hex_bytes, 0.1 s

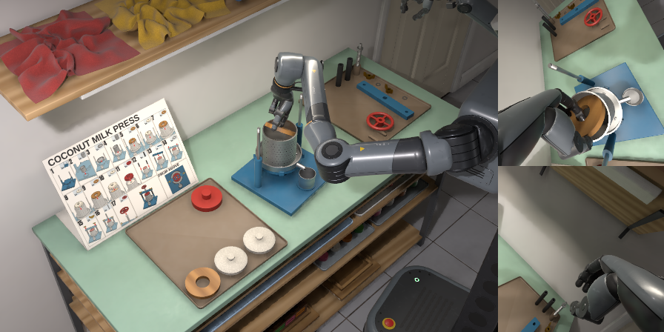R 536 1074 1812, -28 94 20, -76 -34 56, 27, tips 17 25 123, 25 68 124, 6 68 125, -13 40 66. L 82 1237 1429, -35 83 -43, -24 -53 -82, 14, tips 17 -24 123, 25 -65 125, 6 -44 66, -13 -41 59. Base. Camera 2236, 0 70 71, 100 0 0

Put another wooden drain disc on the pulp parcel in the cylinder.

800800800800800800B8A80080080080080080080080080080080080080D7CB854800800800FF6800800800800800800800800800800800800800800800
